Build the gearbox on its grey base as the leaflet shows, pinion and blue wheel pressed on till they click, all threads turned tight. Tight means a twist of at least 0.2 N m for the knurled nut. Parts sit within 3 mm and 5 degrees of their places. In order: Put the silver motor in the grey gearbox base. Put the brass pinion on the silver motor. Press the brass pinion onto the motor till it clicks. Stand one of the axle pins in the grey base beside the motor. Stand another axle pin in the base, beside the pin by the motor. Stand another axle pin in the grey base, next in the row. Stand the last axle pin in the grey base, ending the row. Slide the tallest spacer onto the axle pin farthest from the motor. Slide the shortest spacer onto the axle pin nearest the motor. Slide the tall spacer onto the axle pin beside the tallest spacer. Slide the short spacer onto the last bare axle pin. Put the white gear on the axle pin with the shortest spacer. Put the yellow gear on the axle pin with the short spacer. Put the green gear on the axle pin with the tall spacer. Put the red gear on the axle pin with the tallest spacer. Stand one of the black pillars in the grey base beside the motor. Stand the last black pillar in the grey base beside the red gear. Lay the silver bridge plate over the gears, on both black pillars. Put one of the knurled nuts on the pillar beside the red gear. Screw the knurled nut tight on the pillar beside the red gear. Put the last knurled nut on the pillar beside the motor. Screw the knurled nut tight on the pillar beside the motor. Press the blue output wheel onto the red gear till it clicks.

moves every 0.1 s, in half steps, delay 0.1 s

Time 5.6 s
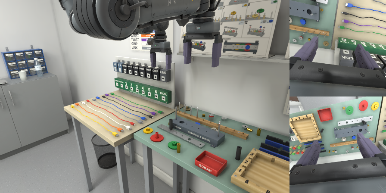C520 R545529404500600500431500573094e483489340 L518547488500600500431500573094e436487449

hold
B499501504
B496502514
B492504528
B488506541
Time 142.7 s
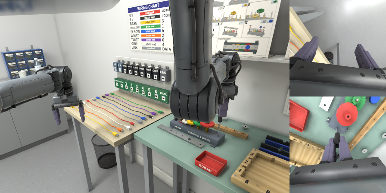C520 R574585418500600500511500599014e525535343 L412592430500600500402500482094e401531341

R500550500
R500550500
R500548500
R500546500
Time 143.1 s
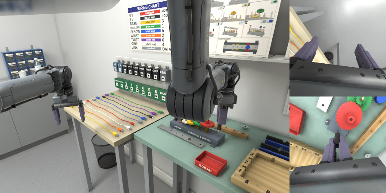C520 R574595418500600500511500599014e523535344 L412592430500600500402500482094e401531341

R500532500
R500514500500500500510
R500504500
hold
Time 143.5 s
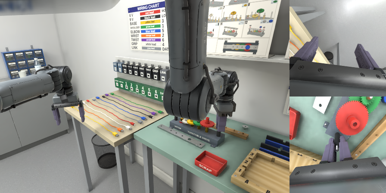C520 R574602418500600500511500599014e522535346 L412592430500600500402500482094e401531341

hold
hold
hold
R500496500
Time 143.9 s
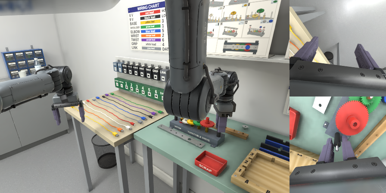C520 R574602418500600500511500599024e522535346 L412592430500600500402500482094e401531341

R500472500
R500446500500502500520
R497438501
R490444504500506500500
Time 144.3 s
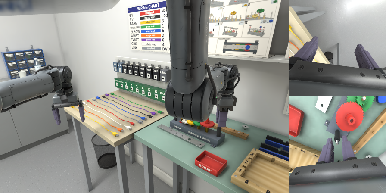C520 R574594418500600500512500599024e523535344 L412592430500600500402500482094e401531341

R467464513500516500500
R444486521500528500500
R434500525500534500500
R431504526499534502500
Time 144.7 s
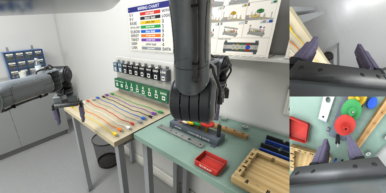C520 R563588422500600500530500595044e524535342 L411592430500600500402500482094e401531341

R433510527499534502500
R433518527500536500500
R431528526500534500500
R431536526500534500500
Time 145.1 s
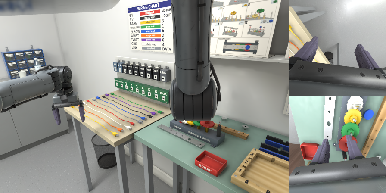C520 R550591428500600500552500586044e524535343 L412592430500600500402500482094e401531341

R432540525500534500500
R437546524502532501500
R452558518502524501500
R470564512500514500500e461496521
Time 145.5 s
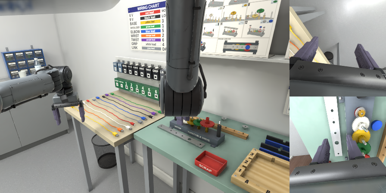C520 R536601433500600500571500570044e518535348 L412592430500600500402500482094e401531341

R487542506
R497514501500502500500
R500500500
hold
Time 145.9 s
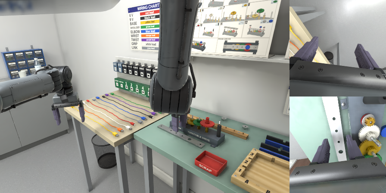C520 R533608434500600500574500567044e513534352 L412592430500600500402500482094e401531341

R500502500
R500520500
R500538500
R498538499
R500528500
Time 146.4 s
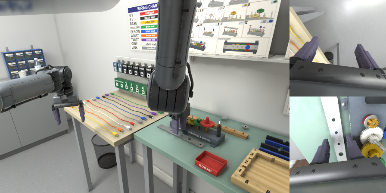C520 R533613434500600500574500567044e511534353 L412592430500600500402500482094e401531341

R500516500
R500508500
hold
hold
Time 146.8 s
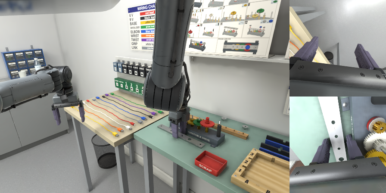C520 R533617434500600500574500567044e510533354 L412592430500600500402500482094e401531341

R500500500501500498460
R500500500501500498460
R500500500500500500460
hold
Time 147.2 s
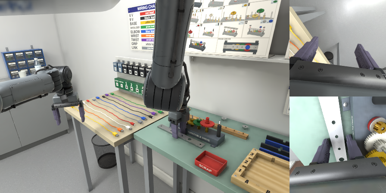C520 R533617434500600500574500567044e510533354 L412592430500600500402500482094e401531341

R502500501500500500466
hold
R500498500
R500490500
R502476501
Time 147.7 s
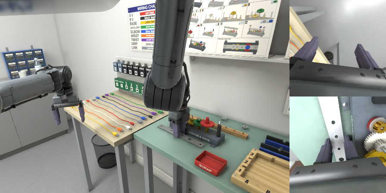C520 R533617434500600500574500567032e510533354 L412592430500600500402500482094e401531341

R506458502
R509440504
R519426506
R529418507
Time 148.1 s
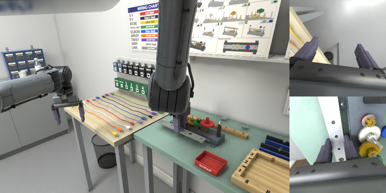C520 R534608434500600500574500567032e513534352 L412592430500600500402500482094e401531341

R541418510499498502500
R552426514
R568448518500498500500
R574470519
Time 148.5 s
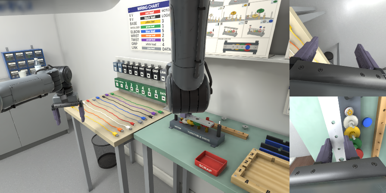C520 R543591436500600500574500568032e524534352 L412592430500600500402500482094e401531341

R549488511500498500500
hold
hold
hold
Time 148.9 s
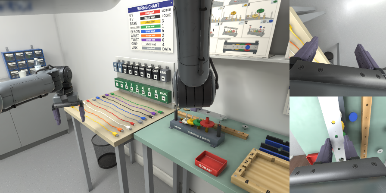C520 R553587439500600500573500569032e527533356 L412592431500600500402500482094e401531341

R501508503
R501516503
R499514502
R500508500502502501500
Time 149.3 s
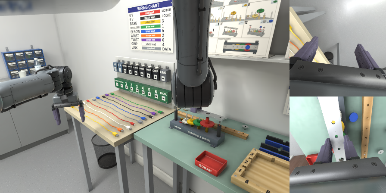C520 R553589439500600500573500569032e526533356 L412592430500600500402500482094e401531341

R500506500
R500508500500500500500
R499510502
R499510502
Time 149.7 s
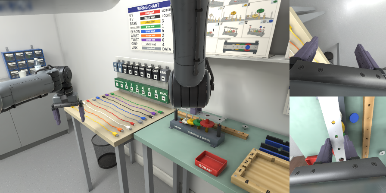C520 R553591439500600501573500568032e525533356 L412592430500600500402500482094e401531341

hold
hold
hold
R500504500
R500508500
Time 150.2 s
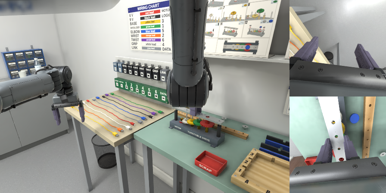C520 R553593439500600501573500568032e524533357 L412592430500600500402500482094e401531341

R502506501
hold
R500500500
hold
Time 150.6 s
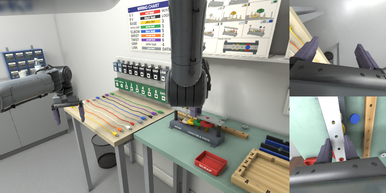C520 R553594439500600501573500568032e523533357 L412592430500600500402500482094e401531341

hold
R499500502
R500502500
R500504500
R500506500
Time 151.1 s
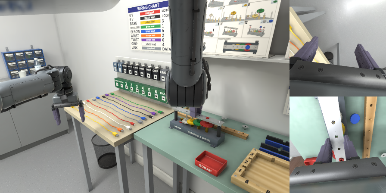C520 R553594439500600501573500568032e523533357 L412592430500600500402500482094e401531341

R500508500
hold
hold
R500498500
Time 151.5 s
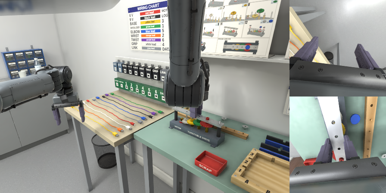C520 R553595439499600501573500568032e522533357 L412592430500600500402500482094e401531341

R500492500
R500488500
R502488501
hold
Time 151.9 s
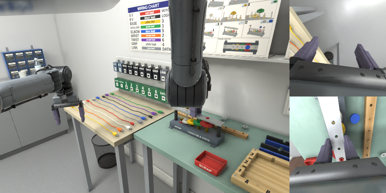C520 R553594439500600501573500568032e523533357 L412592430500600500402500482094e401531341

R500496500
R499498502
hold
hold
R500500500498500499500
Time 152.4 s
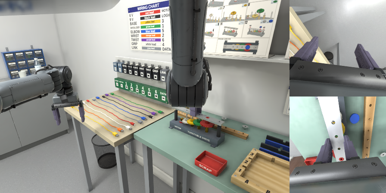C520 R553593439500600501573500568032e524533357 L412592430500600500402500482094e401531341

R500504500
R503502499499500497500
R503500499
R502500501
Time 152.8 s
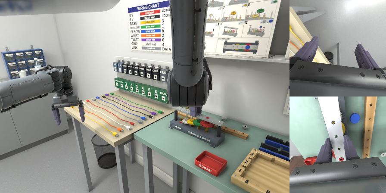C520 R553594439501600500573500568032e524533357 L412592430500600500402500482094e401531341

hold
R499500504
hold
R499498502
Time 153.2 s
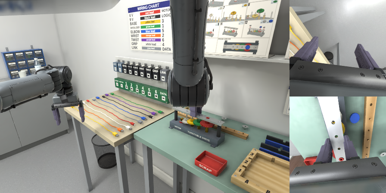C520 R553594439501600499573500568032e524533357 L412592430500600500402500482094e401531341

R497498501
R498500499
R499500497
R501500498
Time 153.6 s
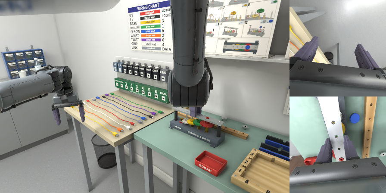C520 R553594439501600499573500568032e524533357 L412592430500600500402500482094e401531341

R504500500
R502502501
R499504502
R499506502
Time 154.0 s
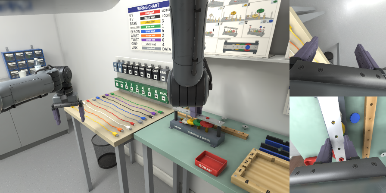C520 R553594439501600500573500568032e524533357 L412592430500600500402500482094e401531341

R499508502
hold
R500504500
hold
hold
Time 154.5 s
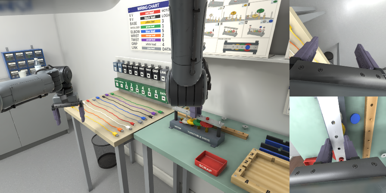C520 R553595439500600500573500568032e523533358 L412592430500600500402500482094e401531341

R500498500
R500492500
R500488500
R500488500
hold
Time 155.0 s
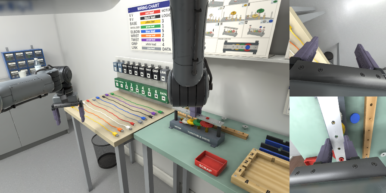C520 R553594439501600500573500568032e524533357 L412592430500600500402500482094e401531341

R501496503
hold
hold
R500500500498500499500
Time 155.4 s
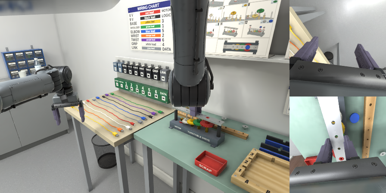C520 R553593439501600499573500568032e525533357 L412592430500600500402500482094e401531341

R500504500497500497500
R499502502
R499500502
R499500502
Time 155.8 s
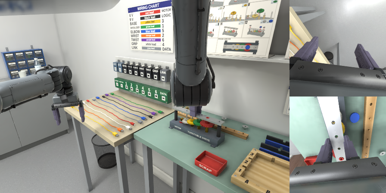C520 R553594439502600498573500568032e526533358 L412592430500600500402500482094e401531341

R498500499
R500500500
R501500498
R502500501
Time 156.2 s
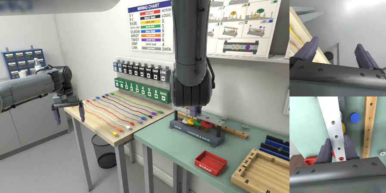C520 R553594439502600498573500568032e526533357 L411592430500600500402500482094e401531341

hold
R501500503
hold
R499498504
hold
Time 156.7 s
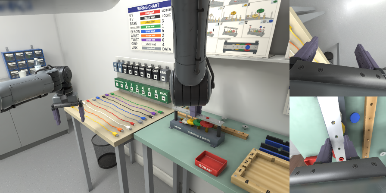C520 R553594439502600498573500568032e526533358 L411592430500600500402500482094e401531341

R499500502
R499504502
R500506500
R500508500
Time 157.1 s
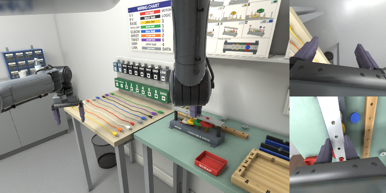C520 R553595439502600498573500568032e525533358 L412592430500600500402500482094e401531341

hold
hold
R499498502
R499492502
R499486502
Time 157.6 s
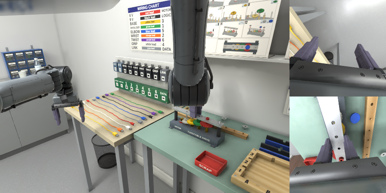C520 R553595439502600498573500568032e525533358 L412592430500600500402500482094e401531341

R499486502
hold
hold
hold
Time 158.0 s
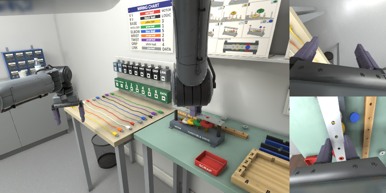C520 R553593439502600498573500568032e526533357 L412592430500600500402500482094e401531341

R500502500498500499500
R500504500
R501502498498500499500
R501500498
hold
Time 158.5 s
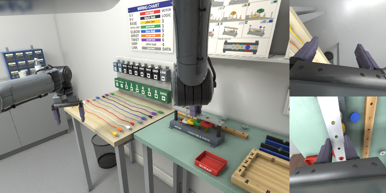C520 R553594439503600497573500568032e527532358 L412592430500600500402500482094e401531341

R501500503
hold
R499500502
R497500501
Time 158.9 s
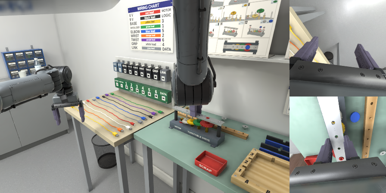C520 R553594439503600496573500568032e527532358 L412592430500600500402500482094e401531341

hold
R498498499
R499498497
R501500498
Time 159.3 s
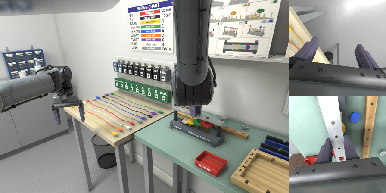C520 R553594439503600497573500569032e527532358 L412592430500600500402500482094e401531341

R503500499
R502502501
R501504503
R499506502
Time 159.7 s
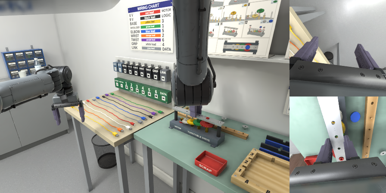C520 R553595439503600496573500568032e526532358 L412592430500600500402500482094e401531341

R499506502
R500504500
hold
hold
R500500500500500500510
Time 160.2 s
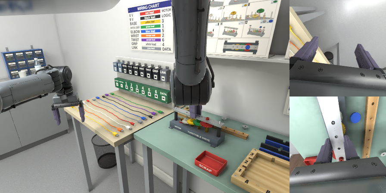C520 R553596439503600497573500568032e526532358 L412592430500600500402500482094e401531341

R500500500500500500508
hold
hold
hold
hold
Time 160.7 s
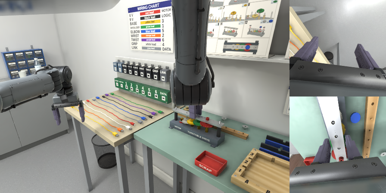C520 R553596439503600497573500568040e526532358 L412592430500600500402500482094e401531341

R500496500
R500486500
R522474500499488497505
R559466502498468495500
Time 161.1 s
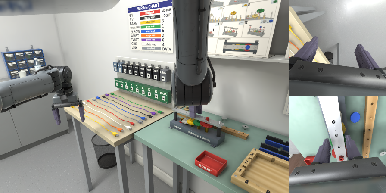C520 R554594439503600497572500569040e527532358 L411592430500600500402500482094e401531341

R588478505496452494500
R600502508494444493500
R598522507496444494500
R593530505499446493500
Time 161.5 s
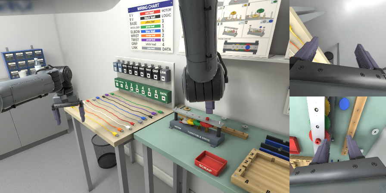C520 R573591440510599495542500591045e534531360 L412592431500600500402500482094e401531341

R590532506499448491500
R592534507499448491500e536486512
R591534508501448492500e544484513
R591534508501448492500
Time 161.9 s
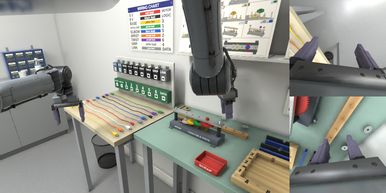C520 R593599441516599499503500600045e540528363 L411592431500600500402500482094e401531341

R591538508503448493500
R591544510503448493500
R570536508502460494500
R533516504503480497500
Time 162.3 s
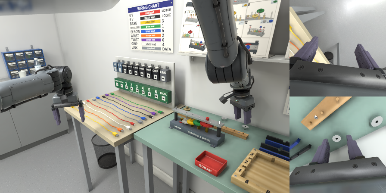C520 R614608443521598508463501593045e555520370 L412592430500600500402500482094e401531341

R504506500
hold
R500500500
R502506501
